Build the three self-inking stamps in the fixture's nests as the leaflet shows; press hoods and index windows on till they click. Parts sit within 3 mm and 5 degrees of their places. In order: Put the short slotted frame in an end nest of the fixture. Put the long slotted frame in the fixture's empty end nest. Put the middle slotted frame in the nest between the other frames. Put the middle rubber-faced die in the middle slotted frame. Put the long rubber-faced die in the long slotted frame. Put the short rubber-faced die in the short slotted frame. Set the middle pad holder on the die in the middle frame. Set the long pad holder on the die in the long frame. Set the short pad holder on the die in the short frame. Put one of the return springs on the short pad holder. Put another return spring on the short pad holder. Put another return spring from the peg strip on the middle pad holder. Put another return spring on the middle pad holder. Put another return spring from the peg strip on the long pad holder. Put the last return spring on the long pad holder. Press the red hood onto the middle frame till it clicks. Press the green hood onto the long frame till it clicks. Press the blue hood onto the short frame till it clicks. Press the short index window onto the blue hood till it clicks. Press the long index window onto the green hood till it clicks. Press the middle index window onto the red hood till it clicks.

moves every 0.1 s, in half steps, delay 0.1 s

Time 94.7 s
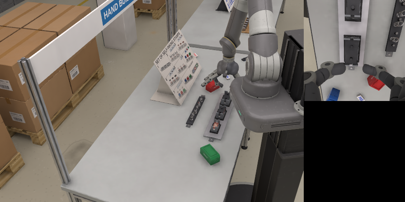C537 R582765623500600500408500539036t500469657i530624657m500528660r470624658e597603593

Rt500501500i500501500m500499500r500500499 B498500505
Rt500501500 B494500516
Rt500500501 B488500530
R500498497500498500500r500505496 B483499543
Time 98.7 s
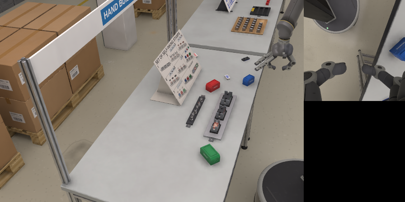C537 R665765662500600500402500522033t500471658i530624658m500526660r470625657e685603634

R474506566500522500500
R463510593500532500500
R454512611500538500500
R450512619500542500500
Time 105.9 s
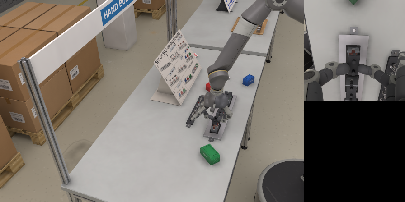C537 R558771563500600501408499539018t500477658i530608670m500518659r470595676e612620572

R504514499
R503516500
R500518500
R500520500
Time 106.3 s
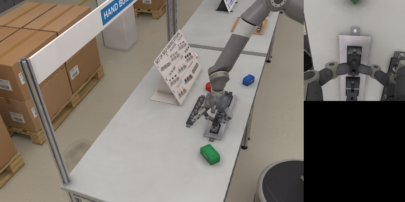C537 R559774563500600499408500539018t500477658i530608670m500518659r470595676e612622573

R500516500
R500512500
R500506500
hold
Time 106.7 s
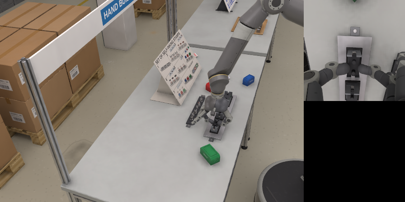C537 R558777563500600499408500539018t500477658i530608670m500518659r470595676e610624573

R501500502
hold
R500500500m500493498
Rt500500504i500502498m500502506r500504498
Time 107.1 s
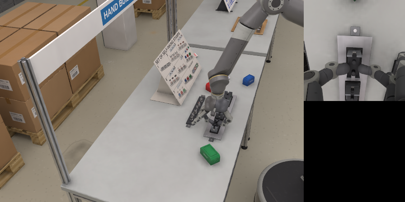C537 R559778563500600499408500539018t500477658i530608670m500518659r470595676e610624573

Rt500476519i500506495m500526519r500514493
Rt500447522i500508494m500556521r500517491
Rt500438514i500512491m500566511r500521487
Rt500452503i500512490m500548500r500516489
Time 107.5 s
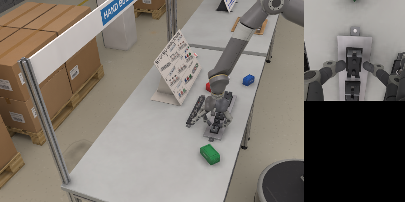C537 R559778563500600499408500539059t500459674i530612667m500541678r470606671e610624573

Rt500475497r500512490
Rt500489497m500509498r500507494
Rt500493497r500505496
Rt500499498m500496500r500504496
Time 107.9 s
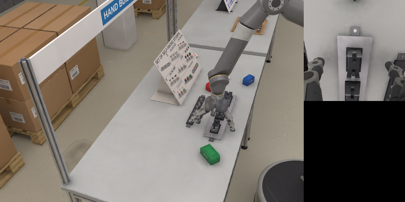C537 R558778563499600499408500539153t500413678i530624658m500589678r470621661e610624573

R500494500t500508499m500488500
R500488500t500511499m500488500
R500478500t500511499m500490499
R500472500t500508499m500489499
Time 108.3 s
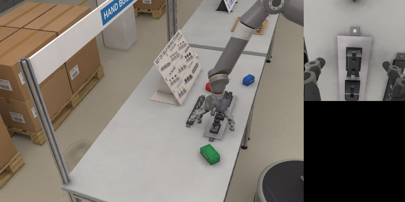C537 R558776563499600499408500539139t500418676i530624657m500580679r470620661e610623573

R495466504t500506500m500489500e515478509
R489464509501500502500t500506500m500488500e513480510
R483468514501502502500t500506500m500487500
R477474516t500507500m500488500
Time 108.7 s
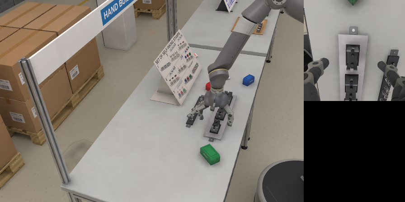C537 R557769564499600500408499539118t500426676i530624657m500567678r470620661e613619574

R474482519t500508500m500488500
R471486521501500502500t500509500m500488500
R471492524t500509500m500488500
R471496524501502502500t500509500m500488500
